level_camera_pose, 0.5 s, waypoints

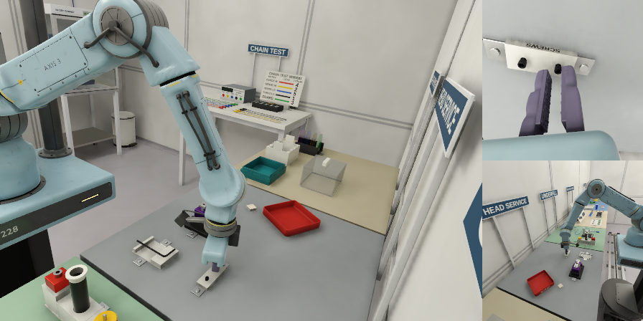R -6 465 504, 0 100 0, 10 0 99, 12. Camera 498, 4 39 92, 99 -10 0
R499616376500600500510500599012

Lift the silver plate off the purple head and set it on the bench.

R495610386516599495441513580028
